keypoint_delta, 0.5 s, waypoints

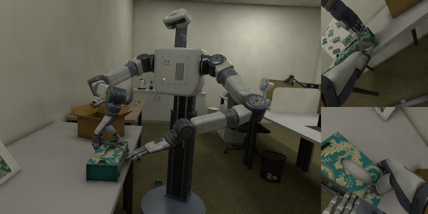R -195 334 811, 40 92 3, -91 40 -8, 88, tips 16 -2 126, 21 102 125, 4 100 125, -13 97 121, -28 95 107. L -29 407 811, -18 98 0, 98 18 2, 24, tips 56 -104 75, 27 -141 100, 4 -145 110, -17 -145 97, -40 -123 85. Base. Camera 394, 1 18 98, 100 -5 0

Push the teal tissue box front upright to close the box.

R499501500508495502493503500t500489497i500504499m500506500r500509501l500509496 L510498500508501500496500500t500500500i500498497m500486483l500500500 B500500500
